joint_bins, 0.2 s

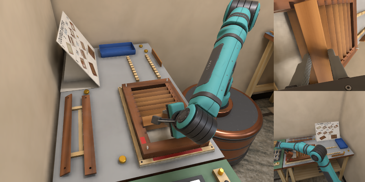R joints -51 24 86 -34 107 -135, 590 470 69, 7 -76 -65, 9 -64 76, 33. Camera 793 966 607, -13 -77 -62, -99 16 2

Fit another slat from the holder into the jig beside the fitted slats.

128 129 127 128 128 128 0
